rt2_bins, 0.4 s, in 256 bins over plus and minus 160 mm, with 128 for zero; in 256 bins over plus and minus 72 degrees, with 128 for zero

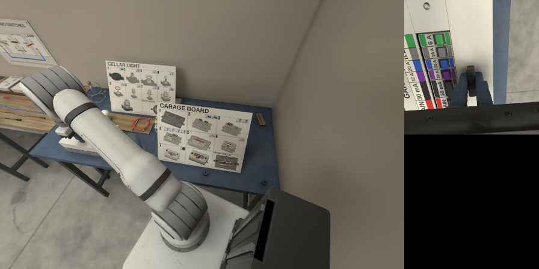R 708 -110 95, 0 0 -100, -27 96 0, 11. Base. Head -64 51. Camera -43 82 760, 27 -56 -78, -90 -44 0

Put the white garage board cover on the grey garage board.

0 128 128 119 128 128 128 255 128 128 128 128 128
